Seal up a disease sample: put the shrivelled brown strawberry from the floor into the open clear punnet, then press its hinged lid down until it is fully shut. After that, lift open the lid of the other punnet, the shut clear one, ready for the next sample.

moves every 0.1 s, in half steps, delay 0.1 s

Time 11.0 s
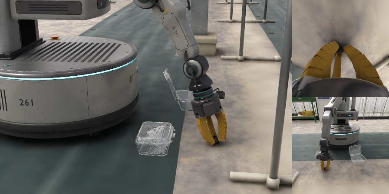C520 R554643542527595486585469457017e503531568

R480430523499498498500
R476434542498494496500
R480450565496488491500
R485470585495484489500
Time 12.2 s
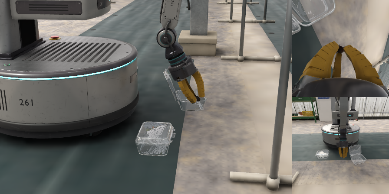C520 R544625592543590496590457492016e519503592

R486498597501474522500
R486498593500476524500
R489496589499478525500
R490498587499478525500
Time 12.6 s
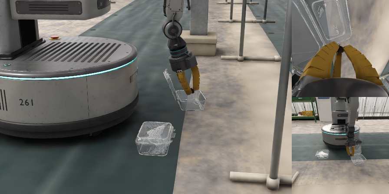C520 R541624612528596503596472510016e520500608

R490506573497482521500
R494516554498486514500
R497514530499492507500
R499504512
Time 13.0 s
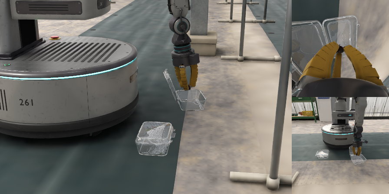C520 R539626626514599503596486522016e519500620

hold
hold
R507526501
R512554503
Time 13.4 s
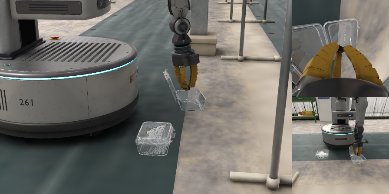C520 R540627626514599503596486523016e518501621

R512562503
R512556503
R510546502
R505534502500498500514
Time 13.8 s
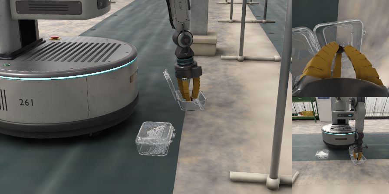C520 R542640627513599503597487522016e516514621

R503518501
hold
hold
hold
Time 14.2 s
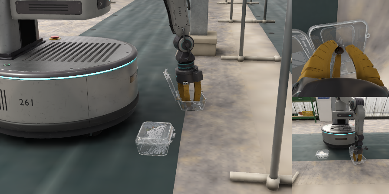C520 R543643627513599503596487523029e514520621

hold
R495466498500502500497
R489428496500504500500
R489404496500506500500
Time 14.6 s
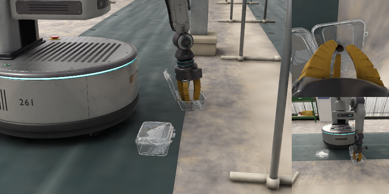C520 R542638627514599503596486522030e515517621

R485398496501506502500
R483394497501506502500
R477396498500506504487
R450416497500506504500
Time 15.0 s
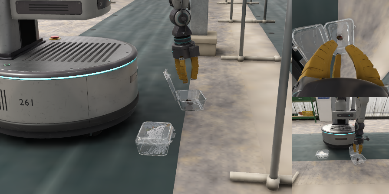C520 R539616626513599503597486518027e519493622

R423440496500506504484
R404466494500506504500
R398488495500504504488
R402506498500502504500
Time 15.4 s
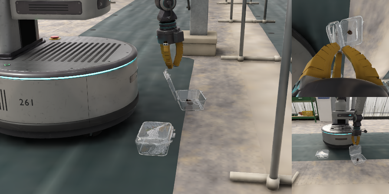C520 R521604625511599503598489514007e517478624

R415520498500502504500
R448540498500502504500
R482552500
R508532503502500495500
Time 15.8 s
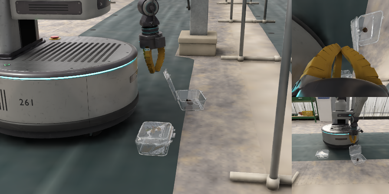C520 R507611625508600502599492512001e516484628

R523502502506502484500
R532488503508502479500
R534486502508502479500
R547482502504504485500
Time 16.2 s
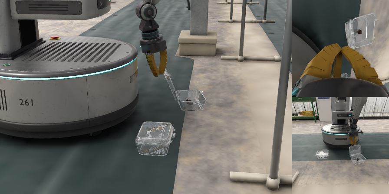C520 R511612626518598505598482511001e517488627

R564480505503504492500
R571486506504504489500
R571494504504504485500
R569504505505504482500
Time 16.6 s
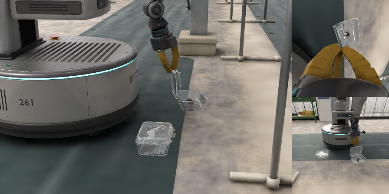C520 R525609627529596508595471507001e517485625

R562514506506504480500
R555522505506502480500
R549524506504500480500
R543528506505500482500
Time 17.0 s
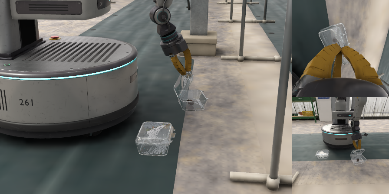C520 R539612628542590511590457504001e518490623

R538530506505502482500
R536532505506502480500
R531532505506500480500
R529534506504500480500
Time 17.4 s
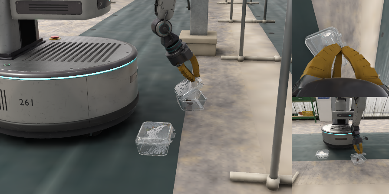C520 R547619630554583513583445501001e518501622

R529534504505500482500
R521532503
R514528502500500496500
R509520500
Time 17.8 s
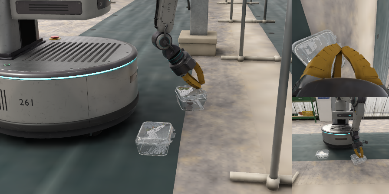C520 R553626631562577515578437500001e516512622

R502514499
hold
hold
hold
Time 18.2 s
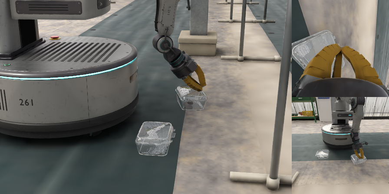C520 R554628631563576515577436500000e515515621

R497486499
R497466495503502501518
R497468466504512498500
R494484432508524498540
